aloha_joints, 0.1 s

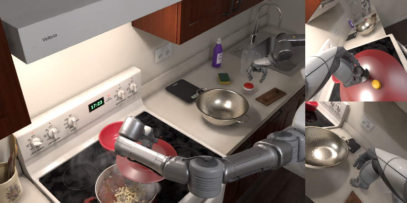R joints 74 102 -73 121 -97 49 -145, 512 -349 204, 0 0 -100, 98 17 0, 40, tips 14 23 134, 25 79 135, 7 79 135, -11 44 71. L joints 72 99 -83 84 -37 66 104, 546 485 237, 0 -1 -100, -47 88 -1, 31, tips 14 -25 134, 26 -72 135, 7 -72 135, -11 -46 60. Torso joints 790. Base. Camera -188 1194 1248, 56 -57 -60, -72 -69 -1
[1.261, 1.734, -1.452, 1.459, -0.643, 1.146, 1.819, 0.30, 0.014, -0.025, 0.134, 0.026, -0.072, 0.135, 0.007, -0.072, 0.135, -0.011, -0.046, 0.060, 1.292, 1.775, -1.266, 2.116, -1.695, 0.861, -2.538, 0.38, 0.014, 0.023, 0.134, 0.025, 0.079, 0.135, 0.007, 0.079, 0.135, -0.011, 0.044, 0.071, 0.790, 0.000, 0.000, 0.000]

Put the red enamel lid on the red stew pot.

[1.229, 1.739, -1.451, 1.336, -0.611, 1.215, 1.734, 0.15, 0.017, -0.060, 0.122, 0.024, -0.055, 0.129, 0.006, -0.055, 0.128, -0.011, -0.046, 0.060, 1.291, 1.776, -1.267, 2.116, -1.695, 0.860, -2.538, 0.39, 0.014, 0.023, 0.134, 0.025, 0.079, 0.135, 0.007, 0.079, 0.135, -0.011, 0.044, 0.071, 0.790, 0.000, 0.000, 0.000]
